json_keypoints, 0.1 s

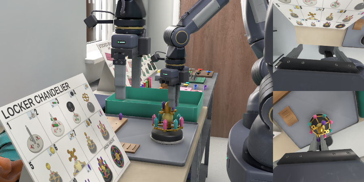R 368 -148 142, 0 0 -100, -38 -92 0, 12. L 400 280 281, 0 0 -100, 0 -100 0, 110. Base. Camera 166 1071 461, 26 -94 -22, -96 -27 2
{"right": {"points": [368.5, -147.3, 262.4, 374.5, -132.6, 142.4, 362.3, -162.4, 142.5]}, "left": {"points": [400.6, 280.3, 400.7, 400.3, 215.2, 280.7, 400.3, 345.2, 280.6]}, "base": [0.0, 0.0, 0.000]}

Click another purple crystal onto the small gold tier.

{"right": {"points": [368.8, -147.1, 261.4, 372.6, -138.0, 141.4, 364.9, -156.7, 141.4]}, "left": {"points": [400.2, 280.2, 400.8, 399.9, 215.1, 280.8, 399.9, 345.1, 280.8]}, "base": [-0.1, -0.1, 0.000]}
